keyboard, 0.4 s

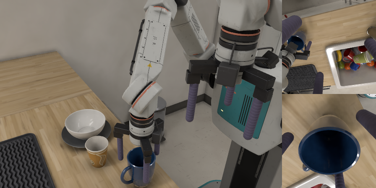R 7 569 542, 0 100 0, 74 0 67, 116. L 171 309 424, 0 100 0, 53 0 -85, 116. Camera 652, 1 52 86, 100 -1 0

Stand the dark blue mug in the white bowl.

R> f1 x40
